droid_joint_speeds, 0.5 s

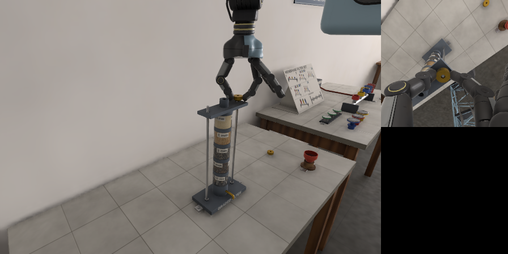R joints -7 47 -24 118 -133 -24 -110, 604 -128 373, 0 0 -100, -57 -82 0, 24, tips 0 -28 175, 30 120 161, 0 20 178, -30 120 161. Torso joints 889. Base. Camera 107 344 568, 79 -46 -42, -51 -86 -2

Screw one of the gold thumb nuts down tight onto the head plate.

[-0.31, 0.14, -0.39, 0.00, 0.47, -0.25, 1.48, 0.94, 0.000, 0.003, -0.001, 0.000, -0.023, 0.015, 0.000, -0.003, -0.002, 0.000, -0.024, 0.015, 0.000, 0.000, 0.000, 0.000]
